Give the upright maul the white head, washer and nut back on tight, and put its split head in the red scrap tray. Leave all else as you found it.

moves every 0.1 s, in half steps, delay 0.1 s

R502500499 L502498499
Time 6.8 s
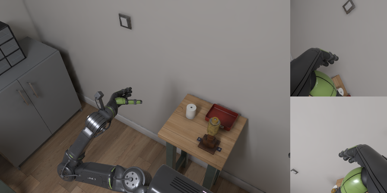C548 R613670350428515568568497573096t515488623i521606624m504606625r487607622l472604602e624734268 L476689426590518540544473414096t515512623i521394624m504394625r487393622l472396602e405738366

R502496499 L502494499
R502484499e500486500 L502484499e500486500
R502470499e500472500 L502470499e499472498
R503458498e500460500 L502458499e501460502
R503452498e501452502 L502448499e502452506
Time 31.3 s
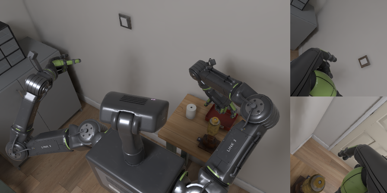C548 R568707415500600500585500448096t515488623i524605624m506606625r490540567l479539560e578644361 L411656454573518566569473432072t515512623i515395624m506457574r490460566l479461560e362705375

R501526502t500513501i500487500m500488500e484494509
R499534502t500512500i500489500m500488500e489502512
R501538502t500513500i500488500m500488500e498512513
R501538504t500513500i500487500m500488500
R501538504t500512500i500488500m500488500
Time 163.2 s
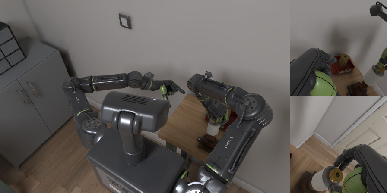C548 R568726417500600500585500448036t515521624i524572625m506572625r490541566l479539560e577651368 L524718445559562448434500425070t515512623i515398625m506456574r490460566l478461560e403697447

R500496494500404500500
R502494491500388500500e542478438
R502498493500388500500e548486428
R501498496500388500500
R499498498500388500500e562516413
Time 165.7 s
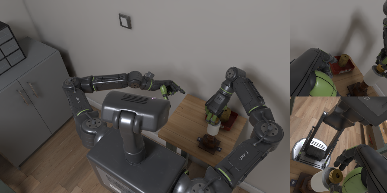C548 R567727417499600501432500427036t515521624i524572625m506572625r490541566l479539560e593680363 L524719445559562448434500425070t515512623i515398625m506456574r490460566l478461560e403696447

R503494495499470498500t500504500i499498500m500498500r500500499l500500499
R503498495t500500501i500498500m500498500l501500500
Rt500497500i500495500m500495500
R501500498i500496500m500495500
Ri500495500m500495500
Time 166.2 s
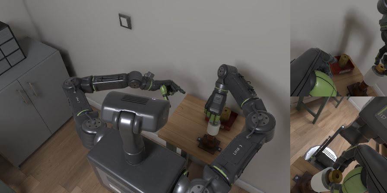C548 R568726417499600500451500413027t515523624i524565625m506566625r490540566l479539560e588673368 L525718445559562448434500425070t515512623i515398625m506456574r490460566l478461560e403697447

R499498498t500507499i499499499m500499499
Rt501512498i499498499m500497498r500500497l500500498
Rt501512498i499498499l500500497
R501498498500504500500t501511498i499495499m499494498r500500497
R501498496500540500500t501512497i499493498m499493497r500500497l501500497
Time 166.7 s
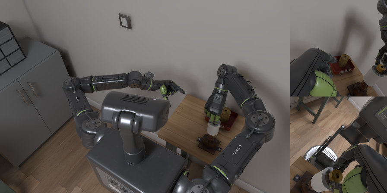C548 R568726417500600500450500413023t515526624i523564625m506565625r490540563l479539557e588674368 L524718445559562448434500425070t515512623i515398625m506456574r490460566l478461560e403697447

R501498496502584499500r500500497e538502458
R501498496502606499500t501513497i499493498m500492497l501501498
R501498496501612502500t501515496i499492498m500492497r500500497l500500498e552496422
R501498498501614502500t502517496i499491498m500491497l500500498
R501498498502614499500t502519495i499490497m500490497r500501497l500500498e543482404
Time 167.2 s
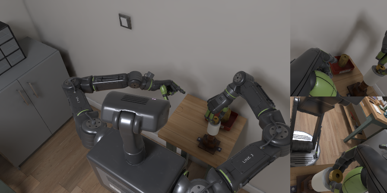C548 R568726417501600500402500479022t514527624i523563625m506564625r490540559l479540554e598673355 L524718445559562448434500425070t515512623i515398625m506456574r490460566l478461560e403697447

R499498496502614499500i499491497l500501498
R499498496502612501500e522468410
R501498498502602501500m499490496r499501499l500501499
R501498498502588501500
R499498498502578501500e483436470 L499498498
